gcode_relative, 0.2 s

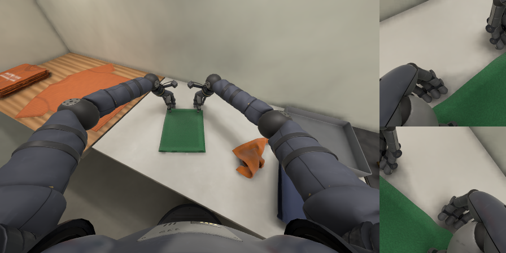R 693 -44 31, -25 15 -96, 95 20 -22, 45, tips 15 17 124, 21 77 125, 4 77 125, -12 78 122, -28 79 110. L 696 109 31, -26 -16 -95, -95 21 22, 45, tips 15 -17 124, 21 -77 126, 4 -77 125, -13 -78 122, -28 -79 110. Base. Head 0 52. Camera 126 0 566, 62 0 -78, 0 -100 0

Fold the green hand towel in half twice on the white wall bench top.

T1 G91 G1 X2.1 Y0.4 Z-0.3 A0.0 B0.0 C0.0 S52.2
T1 M100 (thumb) 0.0 -1.5 0.1
T1 M100 (index) 0.0 1.6 0.0
T1 M100 (middle) 0.0 2.0 0.0
T1 M100 (ring) 0.0 2.0 0.0
T1 M100 (little) 0.5 1.5 0.0
T2 G91 G1 X2.4 Y-0.9 Z-0.2 A0.0 B0.0 C0.0 S52.4
T2 M100 (thumb) 0.0 1.6 0.0
T2 M100 (index) 0.0 -1.5 0.0
T2 M100 (middle) 0.0 -1.5 0.0
T2 M100 (ring) 0.0 -1.3 0.0
T2 M100 (little) 0.0 -1.5 0.0
